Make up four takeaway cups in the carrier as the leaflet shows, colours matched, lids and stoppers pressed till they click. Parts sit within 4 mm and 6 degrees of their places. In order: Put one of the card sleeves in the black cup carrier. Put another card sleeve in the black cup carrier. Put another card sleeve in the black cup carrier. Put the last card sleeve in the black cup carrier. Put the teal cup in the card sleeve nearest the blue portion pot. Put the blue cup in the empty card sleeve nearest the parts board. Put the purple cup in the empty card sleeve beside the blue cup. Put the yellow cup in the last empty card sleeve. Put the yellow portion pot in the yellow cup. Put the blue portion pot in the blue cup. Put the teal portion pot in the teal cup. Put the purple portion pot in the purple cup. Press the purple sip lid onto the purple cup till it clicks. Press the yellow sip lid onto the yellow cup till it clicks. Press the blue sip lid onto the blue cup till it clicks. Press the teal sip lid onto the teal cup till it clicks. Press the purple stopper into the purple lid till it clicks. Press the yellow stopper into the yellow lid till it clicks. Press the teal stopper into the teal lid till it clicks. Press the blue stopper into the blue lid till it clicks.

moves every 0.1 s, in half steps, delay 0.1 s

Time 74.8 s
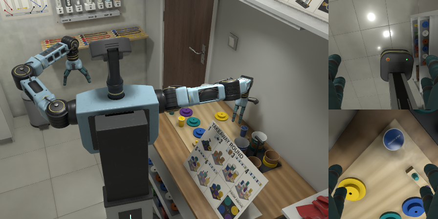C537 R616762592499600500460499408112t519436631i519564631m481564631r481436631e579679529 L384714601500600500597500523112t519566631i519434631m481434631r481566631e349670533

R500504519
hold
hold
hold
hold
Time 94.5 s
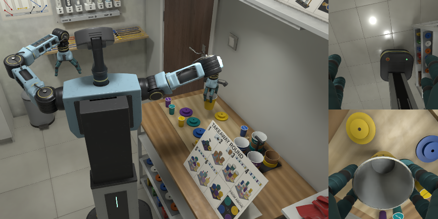C537 R580748613500600501455501411066t519459631i519541631m481541631r481458631e557658546 L366714625500600500597500523112t519566631i519434631m481434631r481566631e330670557

R593468399
R593468399498498499500
R595470400e502502458
R595470400
R595470400
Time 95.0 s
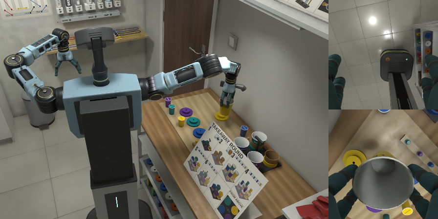C537 R599742594500600501456501410066t519459631i519541631m481541631r481458631e556655538 L366714625500600500597500523112t519566631i519434631m481434631r481566631e330670557

R592470401
R589470404498498499500
R585470409
R569476423
R553482440t500501500i500498500m500498500
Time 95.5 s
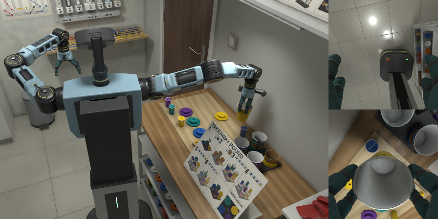C537 R619736573499600500456500410066t519459631i519541631m481541631r481459631e557659533 L366714625500600500597500523112t519566631i519434631m481434631r481566631e330670558

R532488464r500502500
hold
hold
Rr500501500
R499498497501500498500
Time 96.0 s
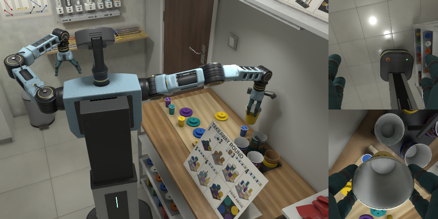C537 R626734566500600500457500410065t519459631i519540631m481541631r481459631e559662534 L366714625500600500597500523112t519566631i519434631m481434631r481566631e330670558

hold
hold
B499500500
B493497500
R497498497 B480492500
